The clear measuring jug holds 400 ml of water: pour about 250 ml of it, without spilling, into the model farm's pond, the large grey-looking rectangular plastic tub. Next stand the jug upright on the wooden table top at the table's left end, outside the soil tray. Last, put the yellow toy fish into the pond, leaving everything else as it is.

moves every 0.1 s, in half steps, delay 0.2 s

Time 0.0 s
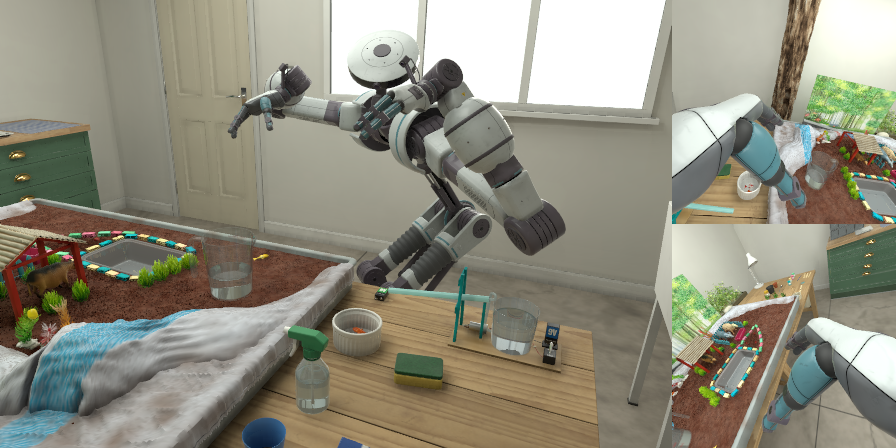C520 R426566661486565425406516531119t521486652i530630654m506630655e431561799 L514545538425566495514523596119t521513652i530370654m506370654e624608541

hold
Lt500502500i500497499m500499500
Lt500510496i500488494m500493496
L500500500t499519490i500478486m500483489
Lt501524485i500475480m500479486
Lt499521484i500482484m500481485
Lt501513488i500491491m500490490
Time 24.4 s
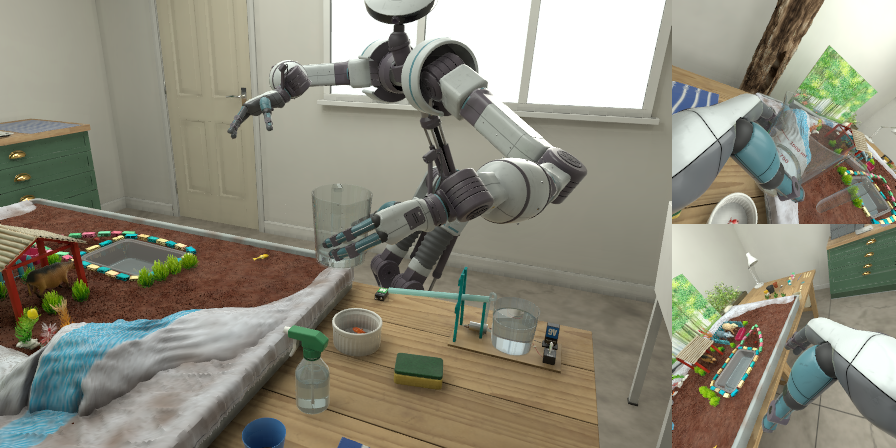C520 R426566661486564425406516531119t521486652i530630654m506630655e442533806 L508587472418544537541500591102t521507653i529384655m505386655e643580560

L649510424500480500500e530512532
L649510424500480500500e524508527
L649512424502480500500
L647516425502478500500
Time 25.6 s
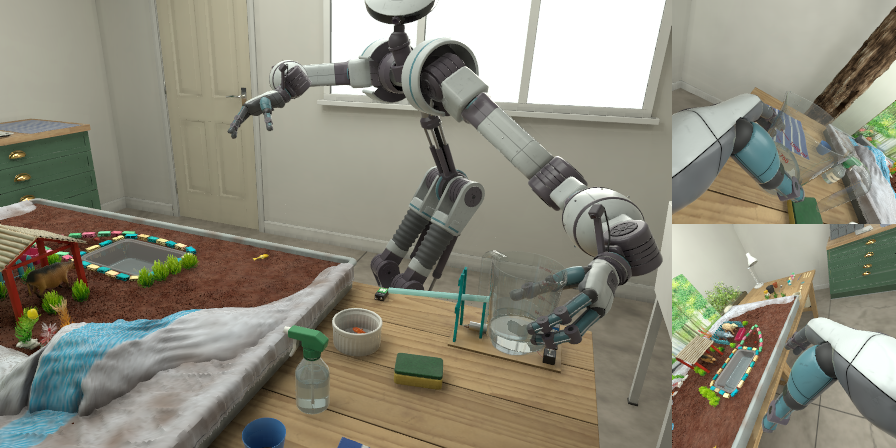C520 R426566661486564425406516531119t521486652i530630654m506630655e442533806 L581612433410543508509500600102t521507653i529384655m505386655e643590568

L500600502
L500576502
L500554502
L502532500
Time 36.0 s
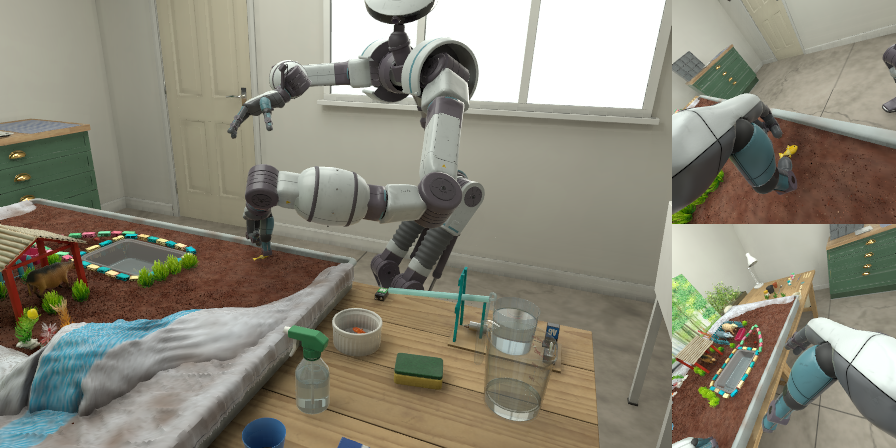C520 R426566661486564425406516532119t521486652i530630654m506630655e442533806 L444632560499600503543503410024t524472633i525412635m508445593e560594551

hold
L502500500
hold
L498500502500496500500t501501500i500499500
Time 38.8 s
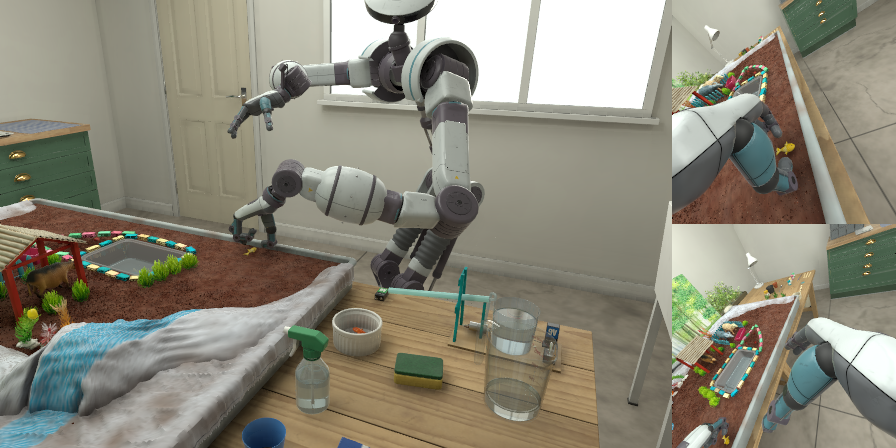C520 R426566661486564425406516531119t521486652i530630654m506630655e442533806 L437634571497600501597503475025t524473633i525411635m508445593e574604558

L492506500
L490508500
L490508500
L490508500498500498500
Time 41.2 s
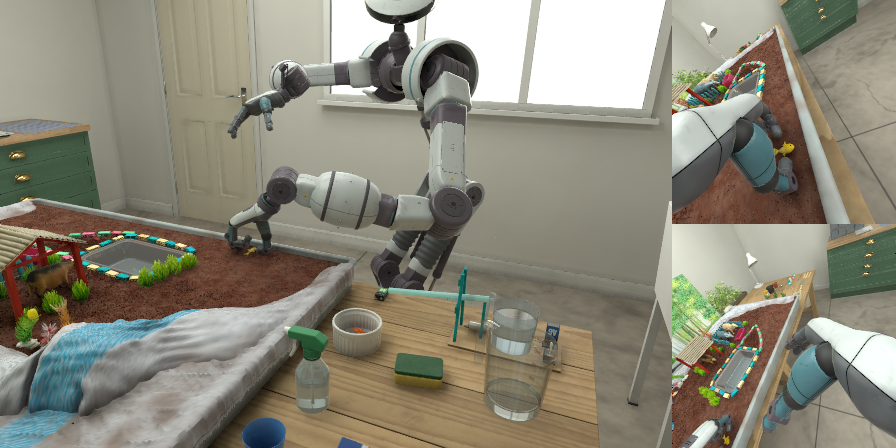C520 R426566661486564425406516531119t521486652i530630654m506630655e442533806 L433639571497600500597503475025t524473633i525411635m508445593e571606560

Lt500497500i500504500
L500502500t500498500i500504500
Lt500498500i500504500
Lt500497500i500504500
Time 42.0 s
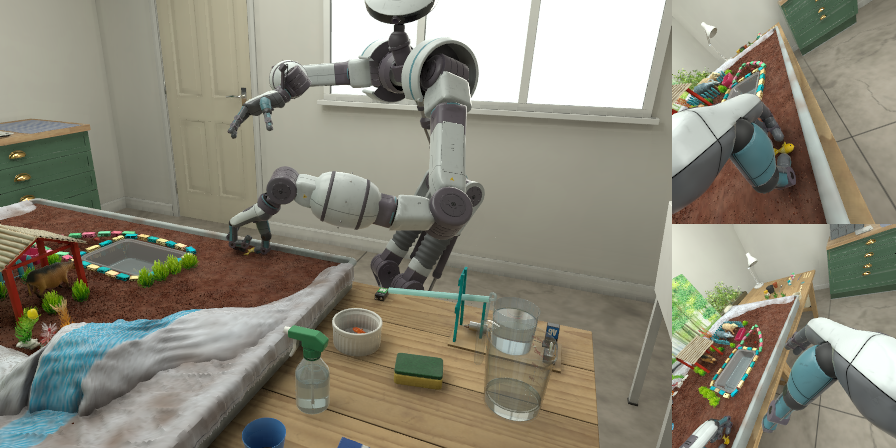C520 R426566661486564425406516531119t521486652i530630654m506630655e442533806 L434639571497600500597502475012t524466633i526421635m508445593e571606560

L500502500t500497500i500504500
Lt500500499i500501500m500500499
Lt500498499i500502499m500500497
Lm500501496
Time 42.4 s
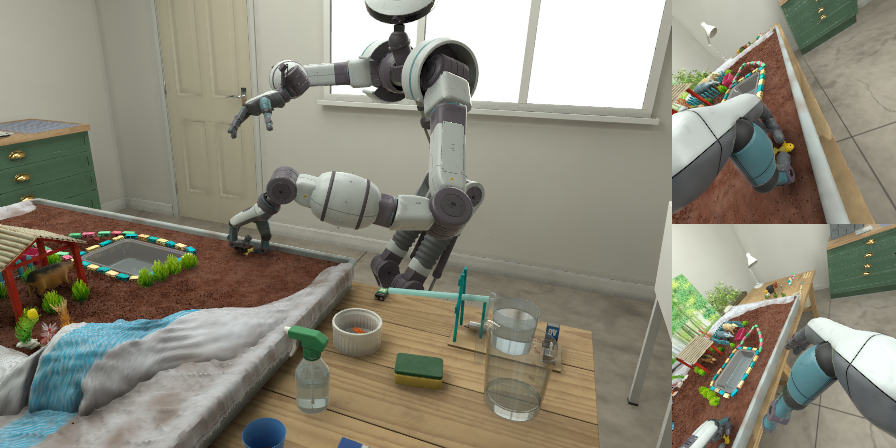C520 R426566661486564425406516531119t521486652i530630654m506630655e442533806 L433639571497600500597503475009t524464633i526424635m508445593e571606560

Lt501497500i501503499m500500496
Lm500500496
Li501504499m500500496
L500500500m500500497
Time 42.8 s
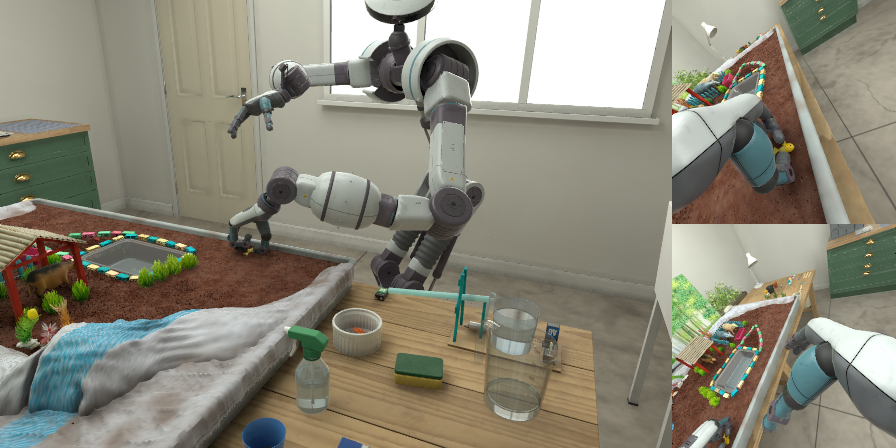C520 R426566661486564425406516531119t521486652i530630654m506630655e442533806 L433639571497600500597503475008t524463633i526424635m508446589e571606560

L500494500
L500484500
L500474500t500496498m500500499
L500466500
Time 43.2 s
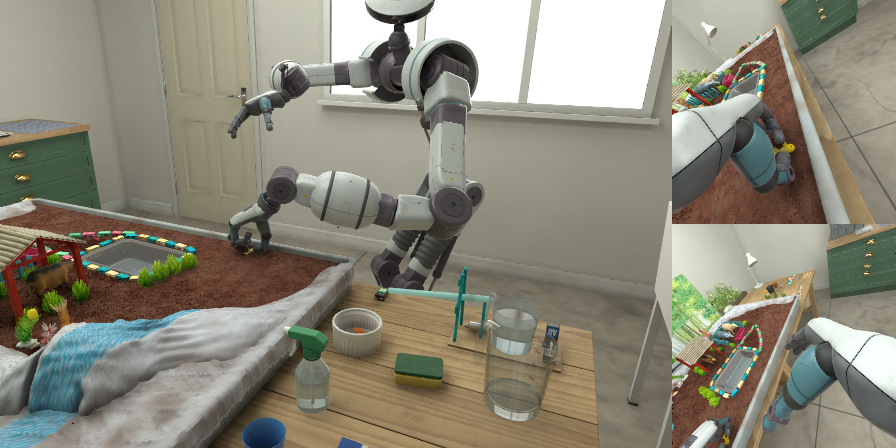C520 R426566661486564425406516531119t521486652i530630654m506630655e442534806 L434638571498600500597502475008t524463634i527425635m508445585e571605560

L500462500
L500468498
hold
hold
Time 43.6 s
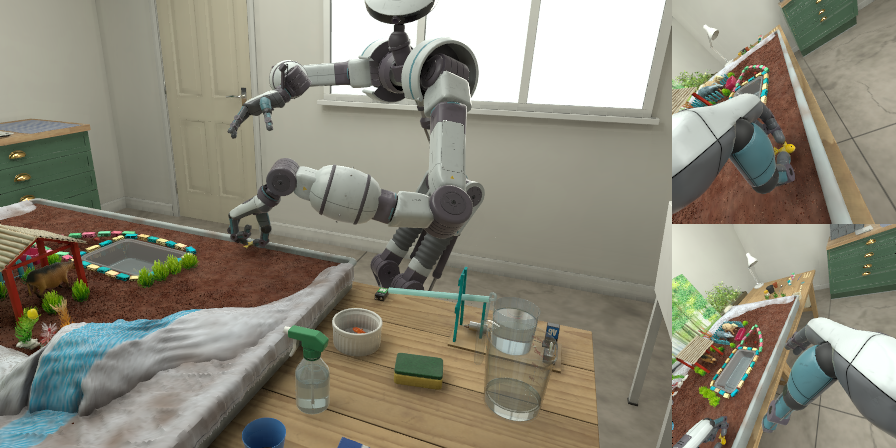C520 R426566661486564425406516531119t521486652i530630654m506630655e442533806 L434631571497600500597503475007t524463633i527425635m509445584e570603558

hold
L487490499498500500500
L473476498497502503500
L452458494491504504500
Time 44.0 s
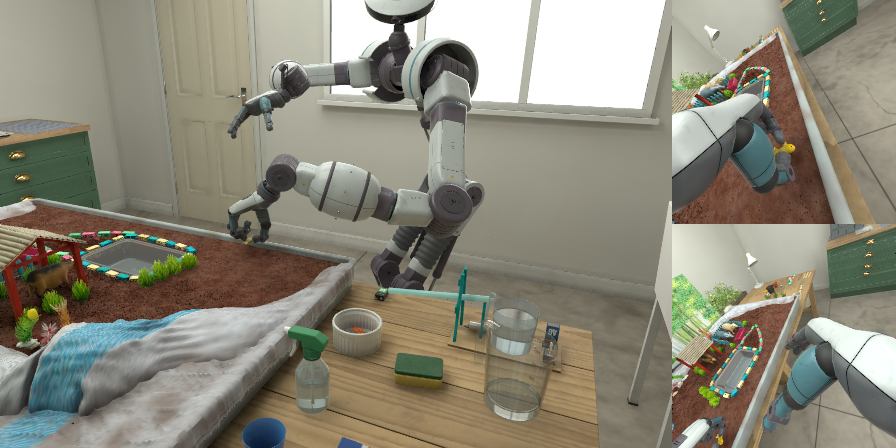C520 R426566661486564425406516531119t521486652i530630654m506630655e442534806 L434630571497600500597502475007t524463633i527425635m509445584e569603558

L437448491487504505500
L420444491485506505500
L410452491483506506500
L399468487479506509500
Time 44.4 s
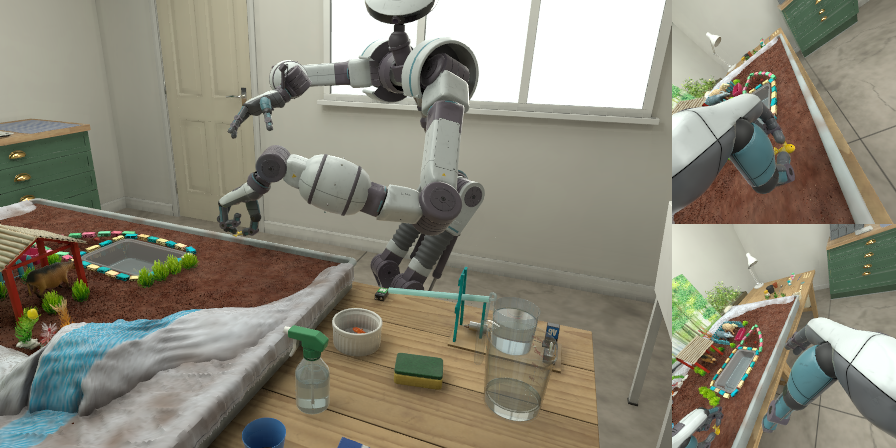C520 R426566661486564425406516531119t521486652i530630654m506630655e442533806 L425623570495600495596503473007t524463633i527425635m509445584e561601557

L391486487475508509500
L387498488476508511500
L384502486476508511500
L384504486476508511500
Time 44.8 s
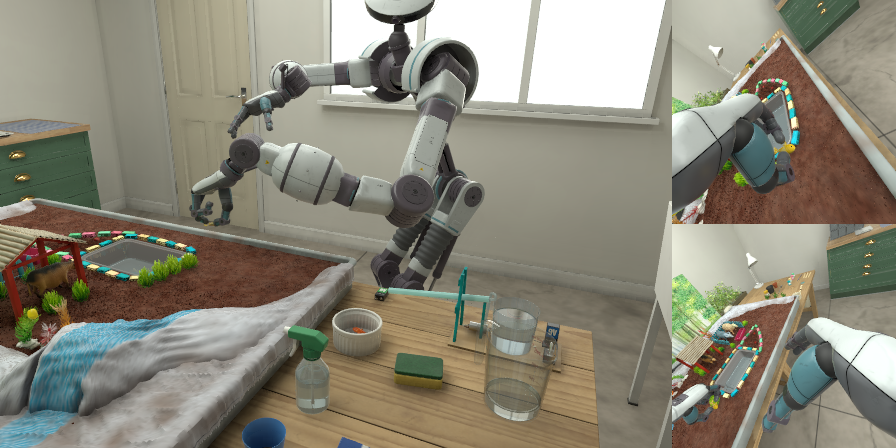C520 R426566661486564425406516531119t521486652i530630654m506630655e442533806 L402616566489597480594503466007t524463633i527425635m509445584e537596562

L384502486474508512500
L384504486474508512500
L386504486474510512500
L386506486476510511500
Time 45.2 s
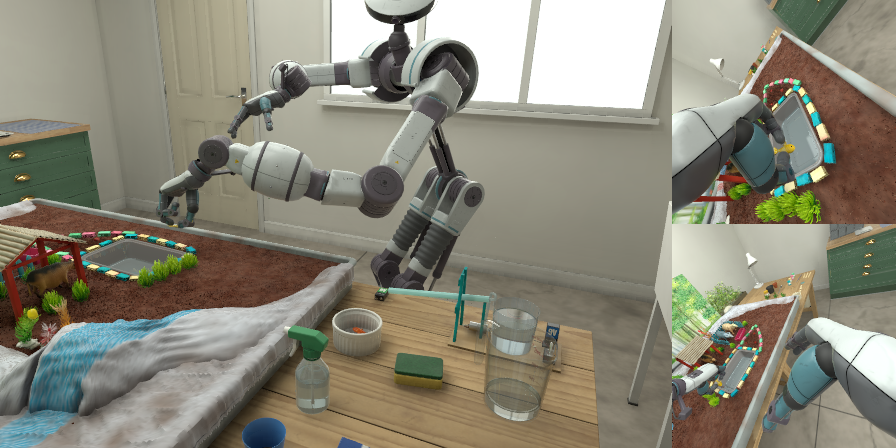C520 R426566661486564425406516531119t521486652i530630654m506630655e442533806 L378616563482592465592503461007t524463633i527425635m509445584e519590569

L393514487476508511500
L416536490480506511500
L443560492485504507500
L472574496
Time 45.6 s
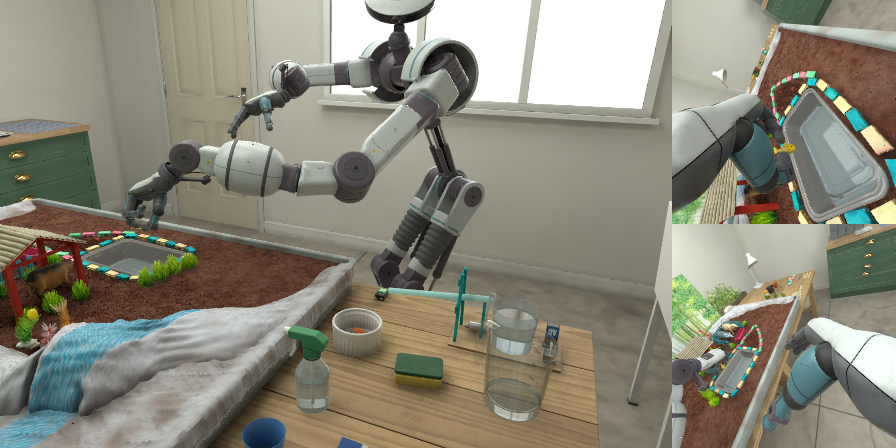C520 R426566661486565425406516531119t521486652i530630654m506630655e442533806 L358616559475585454589502455007t524463633i527425635m509445584e505584576

L489574498
L500574500
L504574499
L502572502
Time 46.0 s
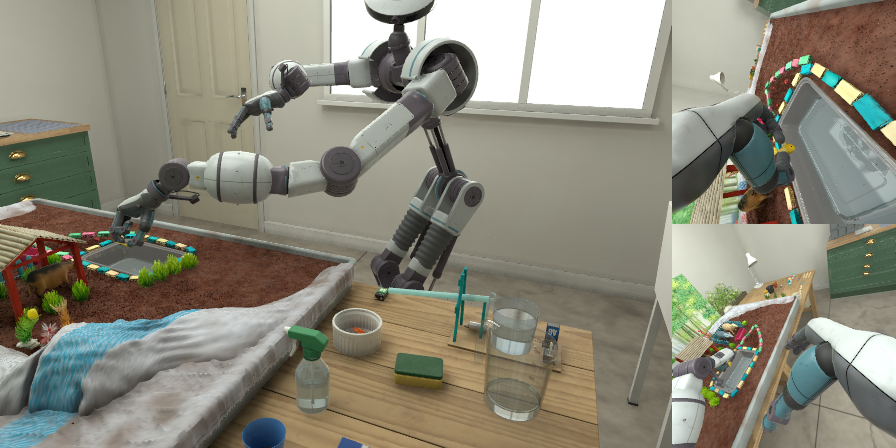C520 R426566661486564425406516531119t521486652i530630654m506630655e442534806 L349631558472582449589501454007t524463633i527425635m509445584e499584584

L502572502
L500560502
L502544498
L500522500
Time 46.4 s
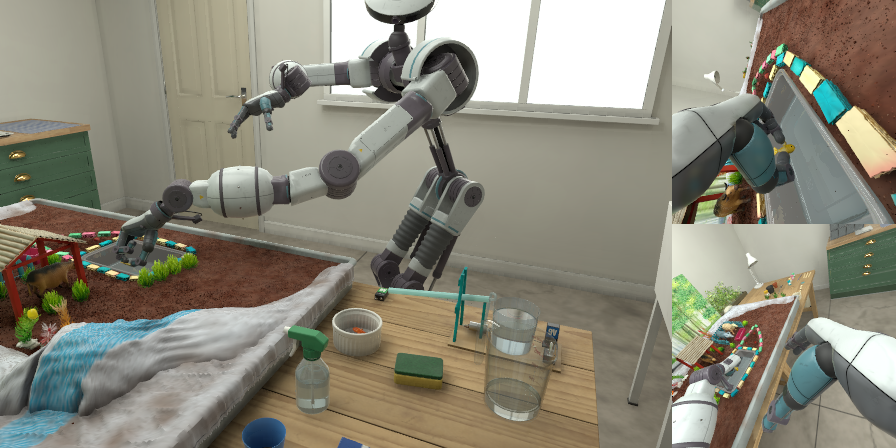C520 R426566661486564425406516531119t521486652i530630654m506630655e442534806 L350644558472581449589502454007t524463633i527425635m509445584e498587588

hold
hold
hold
L500502500t501496499i500504499
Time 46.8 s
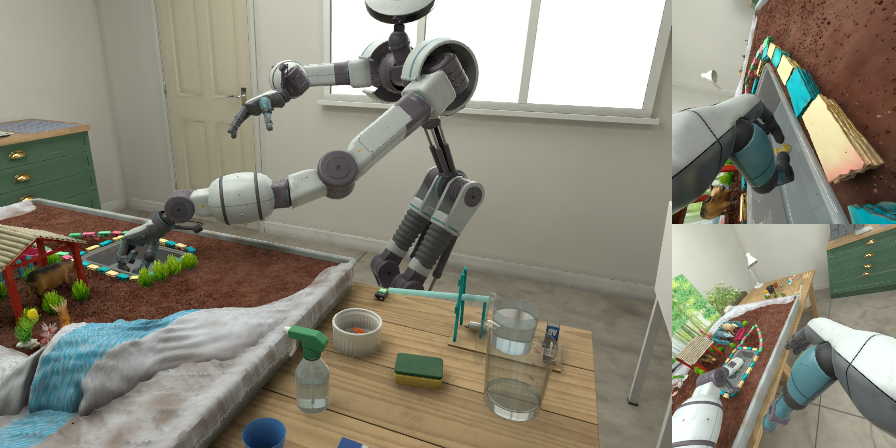C520 R426566661486564425406516531119t521486652i530630654m506630655e442533806 L350649558472581449589502454007t524463633i527425635m509445584e497587590

L500500500t501501506i499500504m500500502
Lt500512515i496483516m500500506
L500498500t496522518i496474518m500500507
Lt495523513i496473512m500500506
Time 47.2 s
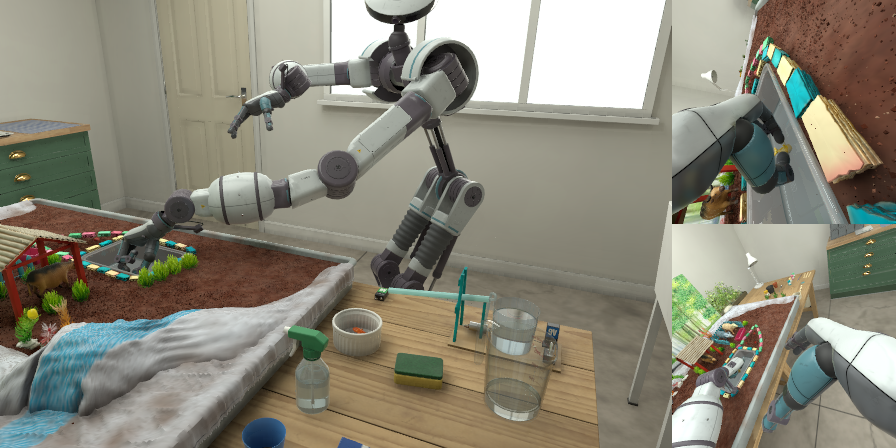C520 R426566661486564425406516531119t521486652i530630654m506630655e442534806 L350649558472581449589502454008t524464637i526424638m509446585e497587590

L502504498500500500500t496520507i498480505
L501494496t502513502i499487501
L499476496t505512500i500498500
L500450498t504501500i501508500m500500499
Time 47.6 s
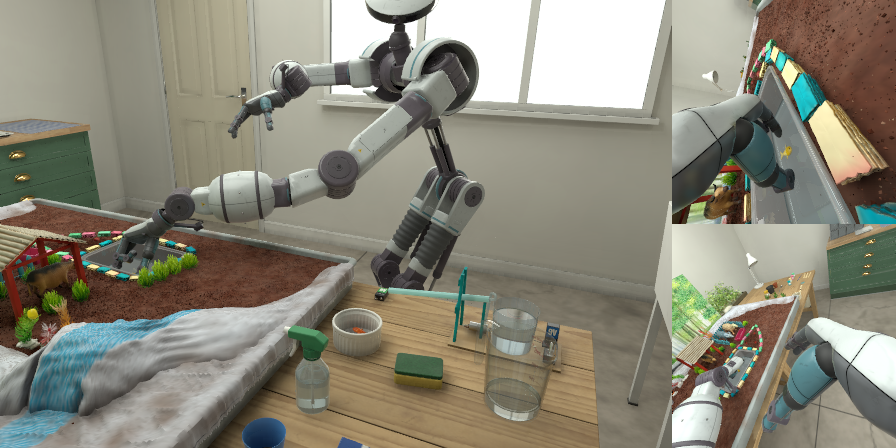C520 R426566662486564425406516531119t521486652i530630654m506630655e442534806 L350648559471581449589502454049t516489653i521393655m508446593e498587589

L500428502t502493500i501514500m500501496
L500416502t500498500i500499500m500500501
L501414504t500498500i500496500m500500502
L506416517
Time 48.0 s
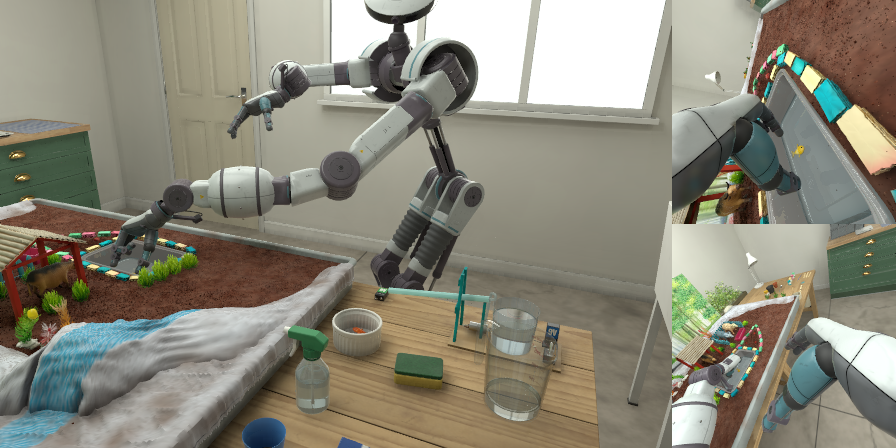C520 R426566661486564425406516531119t521486652i530630654m506630655e442534806 L350637558471581449589502454047t521490653i522401655m509446590e500586585

L515420531
L526426554t500499500e523504476
L535432566
L535446568
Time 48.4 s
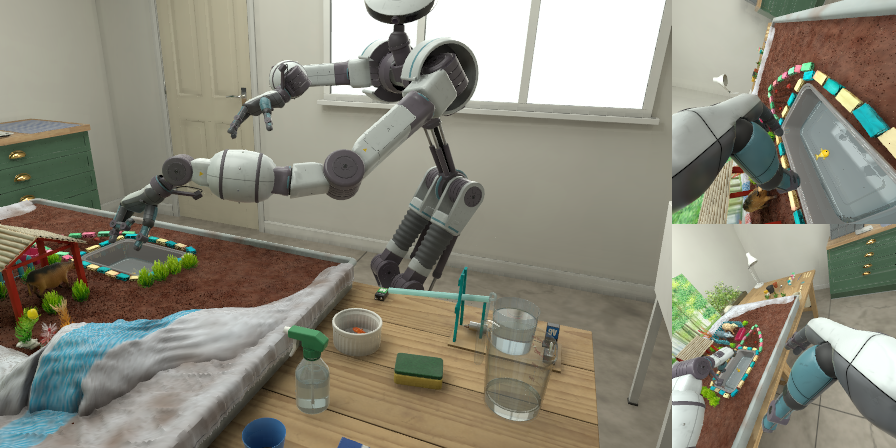C520 R426566661486564425406516531119t521486652i530630654m506630655e442534806 L352620563471581449589503454050t521490653i522395655m508446593e503585580

L529456559
L520470545
L515480530
L507490515
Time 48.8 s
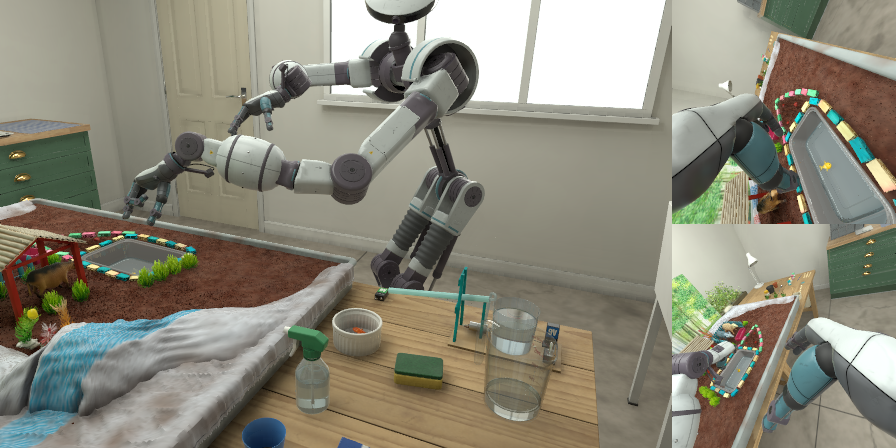C520 R426566661486564425406516531119t521486652i530630654m506630655e442533806 L359609575471581449589503454049t521490653i522395655m508446593e507588578

hold
hold
hold
hold
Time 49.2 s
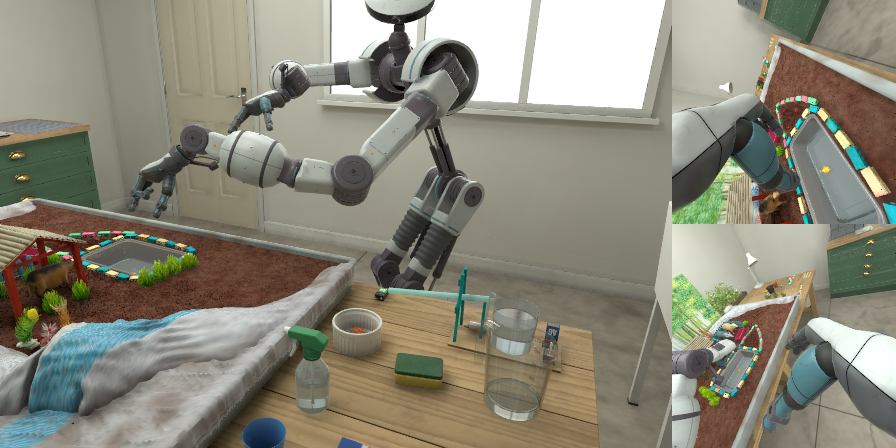C520 R426566661486564425406516531119t521486652i530630654m506630655e442533806 L360607578471581449589502454049t521490653i522395655m508446593e507588578

hold
hold
hold
hold
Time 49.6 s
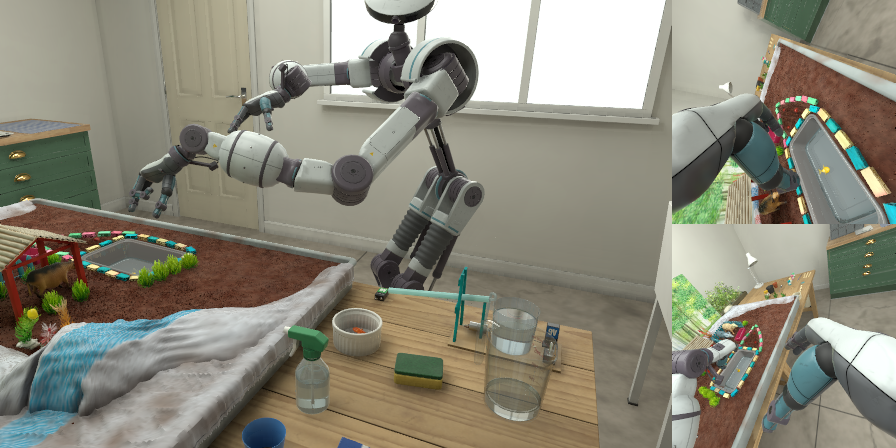C520 R426566661486564425406516531119t521486652i530630654m506630655e442533806 L360607578471581449589502454049t521490653i522395655m508446593e507588578

hold
hold
hold
hold
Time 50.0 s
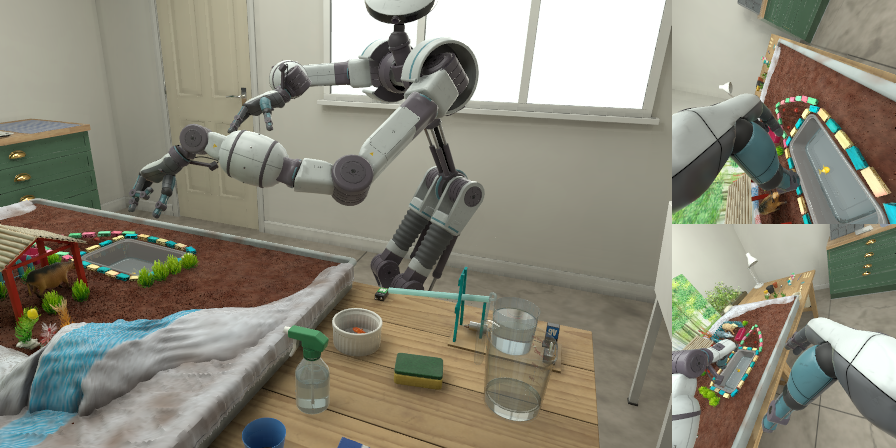C520 R426566661486564425406516531119t521486652i530630654m506630655e442533806 L360607578471581449589502454049t521490653i522395655m508446593e507588578

hold
hold
hold
hold
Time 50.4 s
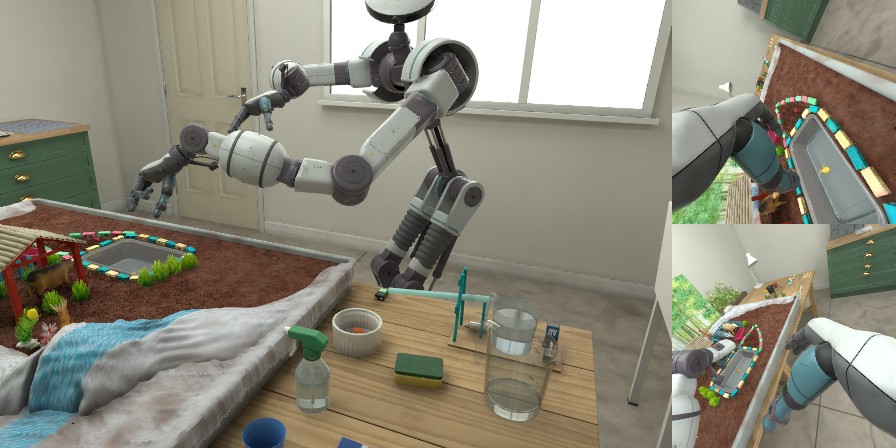C520 R426566661486564425406516531119t521486652i530630654m506630655e442533806 L360607578471581449589502454049t521490653i522395655m508446593e507588578

hold
hold
hold
hold
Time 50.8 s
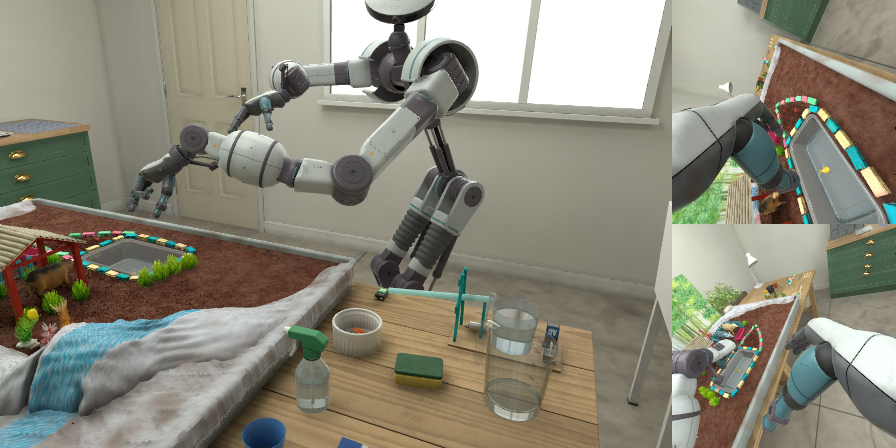C520 R426566661486564425406516531119t521486652i530630654m506630655e442533806 L360607578471581449589502454049t521490653i522395655m508446593e507588578

done
